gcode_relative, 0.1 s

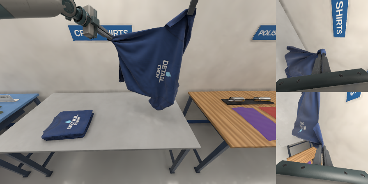R 710 -245 1636, 61 -17 -77, 74 -22 64, 6. L 828 179 1522, 78 -41 -47, 49 -6 87, 4. Base. Head 0 35. Camera 147 0 1573, 82 0 -58, 0 -100 0

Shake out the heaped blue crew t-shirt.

T1 G91 G1 X-0.8 Y0.2 Z0.4 A0.0 B0.0 C0.0 S5.6
T2 G91 G1 X-0.8 Y0.2 Z0.4 A0.0 B0.0 C0.0 S0.0
